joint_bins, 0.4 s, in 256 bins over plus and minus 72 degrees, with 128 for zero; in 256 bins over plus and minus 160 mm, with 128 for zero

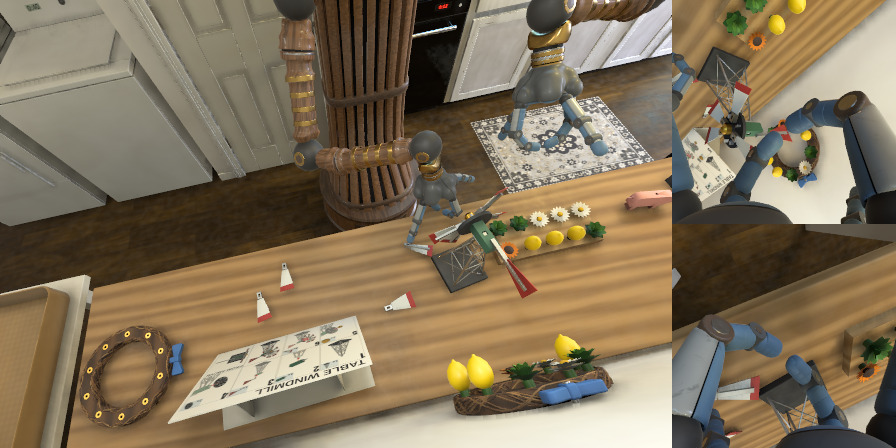R joints 24 31 -67 112 31 -100 29, 606 77 852, 23 27 -93, 84 43 33, 13, tips 0 -16 163, 146 0 158, 0 16 163, -144 0 159. L joints 62 84 -77 138 57 -91 -17, 649 238 1151, 64 -1 -77, -3 100 -3, 13, tips 0 16 163, 146 0 157, 0 -16 163, -146 0 158. Torso joints 333. Base. Camera 1043 -287 1754, -47 2 -88, 20 97 -9

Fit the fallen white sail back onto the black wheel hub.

115 135 133 112 130 137 131 17 128 128 128 128 128 128 128 128 128 128 128 128 128 128 128 128 128 128 128 16 128 128 128 128 128 128 128 128 128 128 128 128 128 128 128 128
